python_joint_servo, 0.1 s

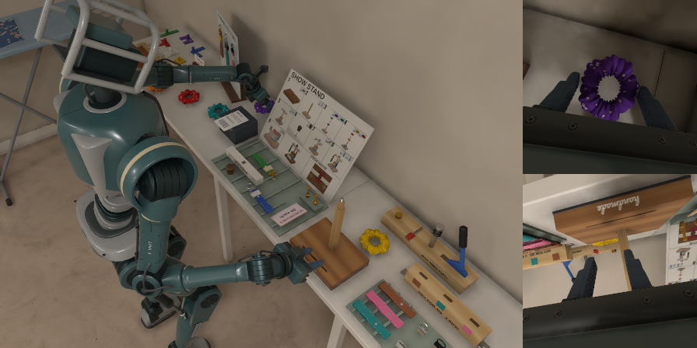R joints -21 2 46 122 -125 59 137, 356 -443 875, 86 -1 -51, 1 100 -1, 40. L joints 62 26 -66 53 -128 58 28, 680 250 843, 46 0 -89, 1 -100 0, 83. Torso joints 429. Base. Camera -149 -914 1932, 39 57 -72, 82 -58 -1
right.servo_j([-0.374, 0.039, 0.800, 2.121, -2.184, 1.037, 2.396])
right.gripper.move(0.040)
left.servo_j([1.073, 0.461, -1.155, 0.930, -2.242, 1.012, 0.485])
left.gripper.move(0.083)
torso.move(0.429)
base.move(0.000, 0.000, 0.000)

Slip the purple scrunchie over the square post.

right.servo_j([-0.375, 0.038, 0.800, 2.123, -2.184, 1.037, 2.396])
left.servo_j([1.079, 0.505, -1.145, 0.997, -2.218, 1.032, 0.456])
